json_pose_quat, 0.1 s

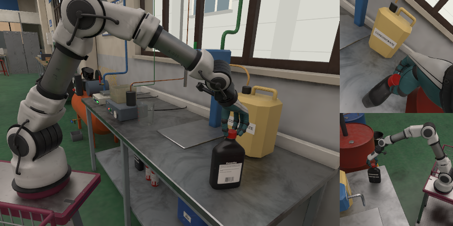R 454 -728 224, 0 1 -100, 71 -70 -1, 30, tips 14 24 124, 22 69 125, 4 70 124, -13 66 122. Camera -250 -627 508, 94 16 -31, 18 -98 3
{"arm": {"position": [0.454, -0.728, 0.224], "rotation": [0.004, -0.923, -0.386, -0.002], "gripper": 0.030, "thumb": [0.014, 0.024, 0.124], "index": [0.022, 0.069, 0.125], "middle": [0.004, 0.070, 0.124], "ring": [-0.013, 0.066, 0.122]}}

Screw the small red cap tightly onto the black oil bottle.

{"arm": {"position": [0.454, -0.728, 0.218], "rotation": [0.001, -0.977, -0.214, 0.002], "gripper": 0.015, "thumb": [0.019, 0.061, 0.109], "index": [0.020, 0.048, 0.117], "middle": [0.004, 0.058, 0.120]}}
